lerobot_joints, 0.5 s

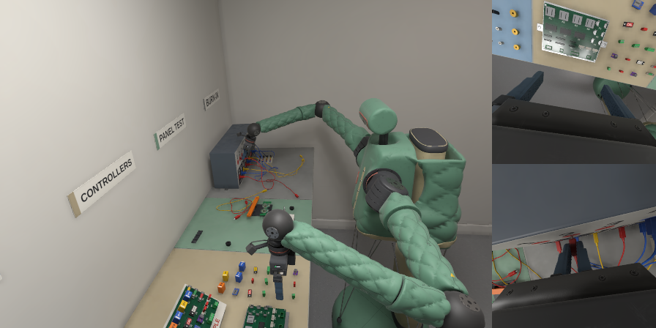R joints 120 63 -121 103 86 -64 40, 834 -453 183, 42 0 -91, 0 -100 0, 12. L joints 116 102 -92 116 -85 113 -165, 456 699 255, 0 0 -100, 0 -100 0, 110. Torso joints 572. Base. Camera 341 1438 987, 23 -89 -40, -97 -20 -10
{"right_j1.pos": 120.1, "right_j2.pos": 63.3, "right_j3.pos": -120.8, "right_j4.pos": 102.9, "right_j5.pos": 86.1, "right_j6.pos": -63.9, "right_j7.pos": 40.1, "right_grip.pos": 11, "left_j1.pos": 116.5, "left_j2.pos": 102.5, "left_j3.pos": -92.4, "left_j4.pos": 116.0, "left_j5.pos": -84.7, "left_j6.pos": 113.3, "left_j7.pos": -165.2, "left_grip.pos": 100, "t1.pos": 572.2, "forward.pos": 0.0, "left.pos": 0.0, "turn_left.pos": 0.0}

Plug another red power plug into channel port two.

{"right_j1.pos": 118.9, "right_j2.pos": 62.7, "right_j3.pos": -120.5, "right_j4.pos": 101.9, "right_j5.pos": 84.1, "right_j6.pos": -61.5, "right_j7.pos": 40.9, "right_grip.pos": 0, "left_j1.pos": 116.4, "left_j2.pos": 102.2, "left_j3.pos": -92.6, "left_j4.pos": 115.8, "left_j5.pos": -84.7, "left_j6.pos": 113.2, "left_j7.pos": -165.2, "left_grip.pos": 100, "t1.pos": 572.2, "forward.pos": -0.1, "left.pos": 0.0, "turn_left.pos": 0.0}
